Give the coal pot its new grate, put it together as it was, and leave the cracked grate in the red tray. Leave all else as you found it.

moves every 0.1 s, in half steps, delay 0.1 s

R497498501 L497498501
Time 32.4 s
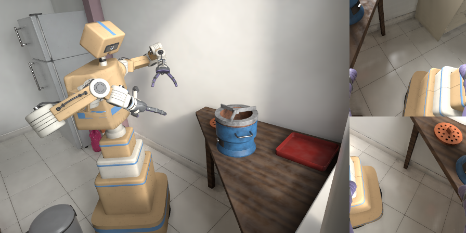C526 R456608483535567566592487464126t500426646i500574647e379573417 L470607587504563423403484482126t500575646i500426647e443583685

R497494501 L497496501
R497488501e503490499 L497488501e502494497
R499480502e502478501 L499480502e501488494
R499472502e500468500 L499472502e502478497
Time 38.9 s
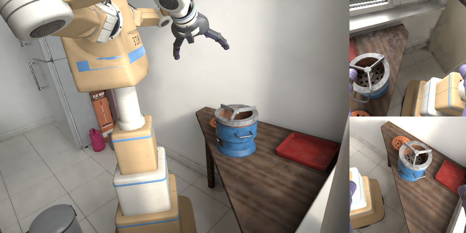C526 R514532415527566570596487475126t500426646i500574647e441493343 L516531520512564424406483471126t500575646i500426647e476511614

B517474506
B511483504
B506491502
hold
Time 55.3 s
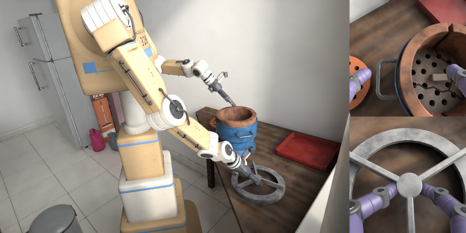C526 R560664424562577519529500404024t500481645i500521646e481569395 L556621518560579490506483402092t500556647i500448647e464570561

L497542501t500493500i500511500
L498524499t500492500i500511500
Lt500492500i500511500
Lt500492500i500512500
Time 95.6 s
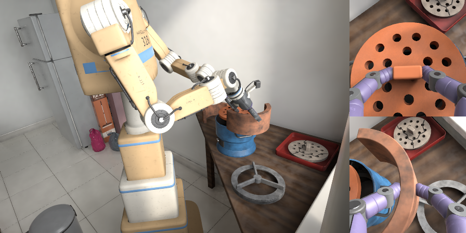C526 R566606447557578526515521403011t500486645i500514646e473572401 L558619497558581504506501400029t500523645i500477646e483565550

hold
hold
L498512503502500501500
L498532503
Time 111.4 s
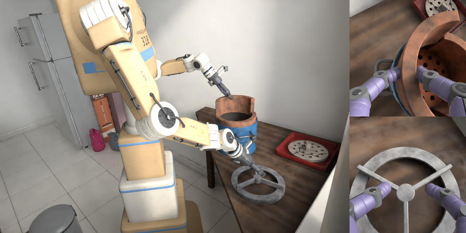C526 R560651423561576520531500405042t500470646i500530647e476568382 L556612519557580483508473404011t500515645i500487646e461574553

L499500509501496498500e503498506
L496502502503498499500
L496506500504498500500
L497510498503500502500
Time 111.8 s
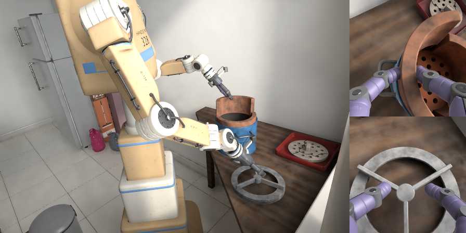C526 R560651423561577520531500405042t500470646i500530647e476568382 L556613520558580485511474404011t500515645i500487646e461574555

L504504498503508502500
L511500497504514500500
L506504497505510496500
R497498501 L493514496504502493500
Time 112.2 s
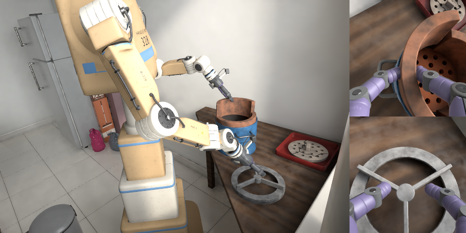C526 R560651423561576520531500405042t500470646i500530647e476568382 L558615519556581485507478403011t500515645i500487646e463573555

R496512502 L487524495505498491500
R498530503 L487530495504496493500
R501544503 L490530497503496495500
R499550502 L493530496
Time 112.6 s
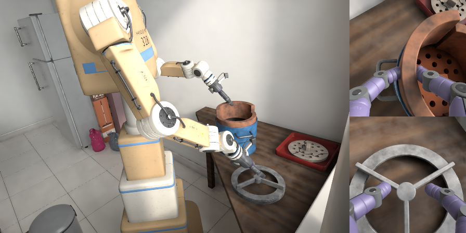C526 R560654423561577520531500405042t500470646i500530647e477568384 L557621519560579489506481402011t500515645i500487646e462572559

R497542501 L497522498
R496530500 L497514498
R498516499498500499500 L497504498
hold
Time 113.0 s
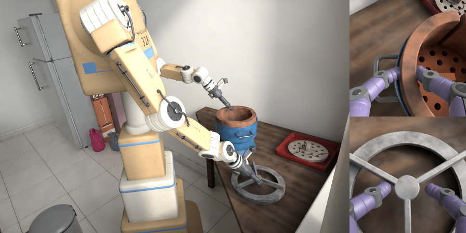C526 R561664423561576520531501405042t500470646i500530647e481569395 L556627518561579490507482402011t500515645i500487646e462572559

L496496500497500501500
hold
hold
hold
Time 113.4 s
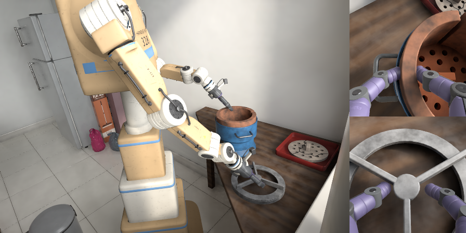C526 R561665423561576520531500405042t500470646i500530647e482568397 L556627518561579489507482402011t500515645i500487646e462572559

hold
R496494500
hold
hold
hold
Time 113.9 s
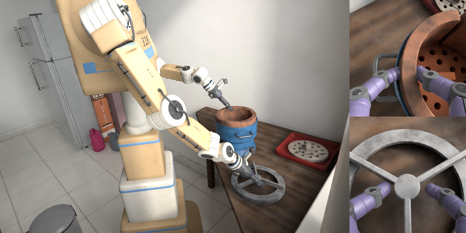C526 R560664423561576520531500405042t500470646i500530647e481569396 L556627518561579489507482402011t500515645i500487646e462572559

Rt500516501i500482500
R497496501t500525494i500464487
Rt500528489i500463482
Rt500532483i500463481
Rt500531482i500464480
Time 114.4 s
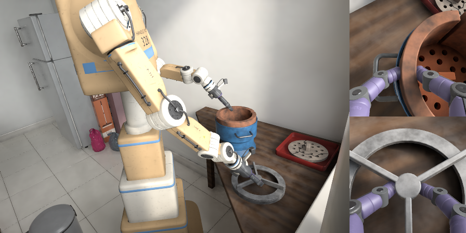C526 R560664423561576520531500405025t500479646i500520647e481569396 L556627518561579489507482402011t500515645i500487646e462572559

Rt500531482
Rt500531482
Rt500530482
Rt500530481
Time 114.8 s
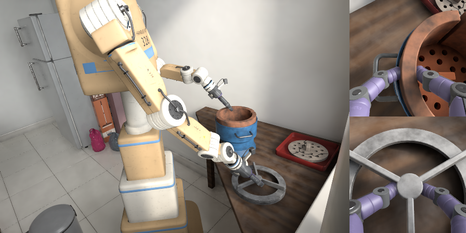C526 R560665423561576520531500405024t500481645i500522647e481569396 L556627518561579489507482402011t500515645i500487646e462572559

hold
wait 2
R497476501 L498500499500500500500t500484493i500523489
R498454499 Lt500499500i500501500
R498426499503496499500 L498498499t500502500i500498500
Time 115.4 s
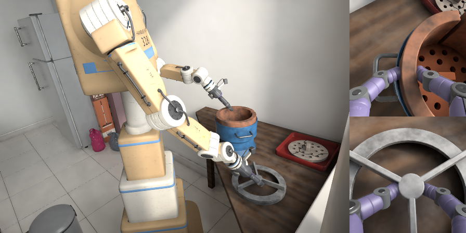C526 R560663423561577519531499405024t500483643i500524647e480569394 L556627518561579490507482402011t500515645i500487646e462572559

R500404500503490499500e481484414 Lt500504500i500497500
R500384500501484498500e491474413 Lt500510500i500490500
R499378502500482500500e499468423 L497494501t500518500i500480500
R499378509500478500500e509466438 L496466502501502498500t500513500i500478500e503496511
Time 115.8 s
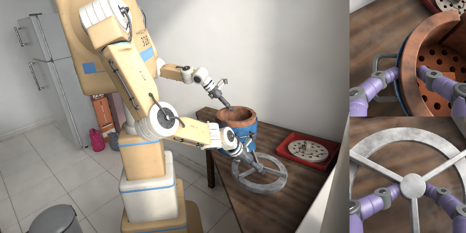C526 R560646423560577523536500407024t500484642i500525647e475566378 L556627518561579489507482402021t500520646i500483646e462572559

R500384519501476498500e520466454 L492438509501508498500i500487500e499498518
R501388538501474498500e530470473 L479434527505518499500i500498500
R499398557501474498500e541476494 L464448549508530498500
R497416580500472500500 L458466559509536496500i500503500
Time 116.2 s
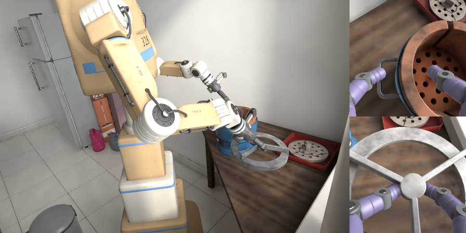C526 R560623427555576533551500414024t500485642i500525647e478560367 L555618520561578487501483401052t500533646i500464646e460572563

R498436597500472500500 L456478558510540494500
R499460608502472501500 L458484554510540494500
R497478615502470501500 L458486554509540496500
R494490615500472500500 L458488554509538496500
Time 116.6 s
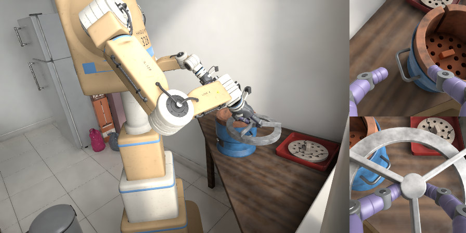C526 R560610445548577543567500425023t500485642i500525647e487558374 L546612531559577477474492404050t500533646i500467646e453570571

R496498614501474498500e543496577 L456488555508536495500
R494500615501476498500e543490581 L457486553506530494500
R495500611500478500500 L464488546505524496500
R492500607500480500500 L478492526
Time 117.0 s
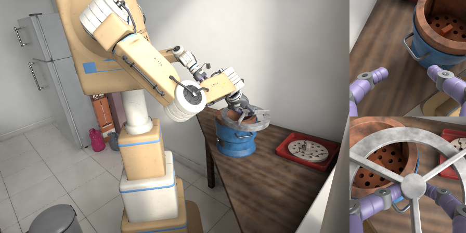C526 R559611470539577551580500440023t500485642i500525647e496558390 L538610542555577468451499413050t500533646i500467646e447564584

R495500599501484498500
R496500581501488498500
R495498555501492498500
R495494527
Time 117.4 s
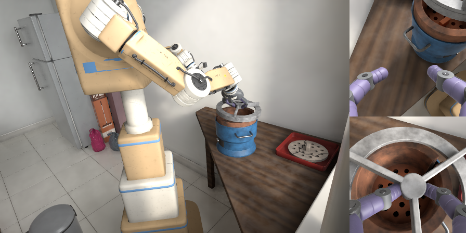C526 R558612493532577556587500451023t500485642i500525647e501555409 L535609545554577465446500416050t500533646i500467646e446562587

R496494507
R498496496500500500500
hold
R498494499
